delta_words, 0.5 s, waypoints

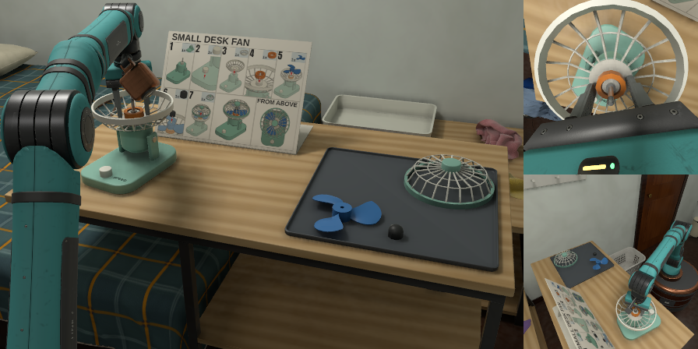R -330 576 1374, 0 100 0, 98 1 22, 56. Base. Camera 1506, -1 49 87, 100 2 0

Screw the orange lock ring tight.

R away 1 ccw 40 B500500500
